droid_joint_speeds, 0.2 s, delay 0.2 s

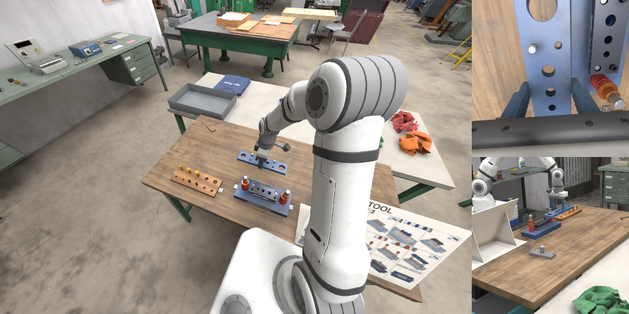R joints -33 30 113 0 38 120, 466 261 145, -1 -1 -100, -100 -5 1, 56. Torso joints 582. Base. Camera -7 183 766, 56 26 -79, 42 -91 0

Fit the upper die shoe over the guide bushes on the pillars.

[0.03, -0.16, 0.16, 0.00, 0.00, -0.03, 0.58, 0.000, 0.000, 0.000, 0.00]
